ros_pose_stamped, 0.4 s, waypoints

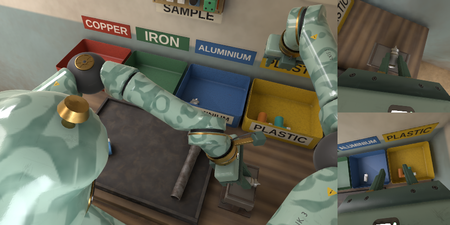R 736 -218 254, 50 7 -86, 16 -99 1, 48. L 429 -240 110, 14 -56 -82, -97 -24 0, 22. Base. Camera 86 -189 711, 58 29 -76, 45 -89 0
right_pose: {position: {x: 0.7358, y: -0.2177, z: 0.2536}, orientation: {x: -0.961, y: -0.081, z: -0.264, w: 0.016}}
right_gripper: {position: 0.0483}
left_pose: {position: {x: 0.4291, y: -0.2402, z: 0.1097}, orientation: {x: 0.749, y: -0.588, z: 0.239, w: 0.187}}
left_gripper: {position: 0.0222}
base: {forward: 0.0000, left: 0.0000, turn_left: 0.000}

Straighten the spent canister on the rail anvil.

right_pose: {position: {x: 0.7363, y: -0.2183, z: 0.2533}, orientation: {x: -0.962, y: -0.079, z: -0.260, w: 0.019}}
left_pose: {position: {x: 0.4336, y: -0.2402, z: 0.0977}, orientation: {x: 0.707, y: -0.639, z: 0.227, w: 0.200}}
left_gripper: {position: 0.0322}
base: {forward: 0.0003, left: -0.0004, turn_left: 0.000}
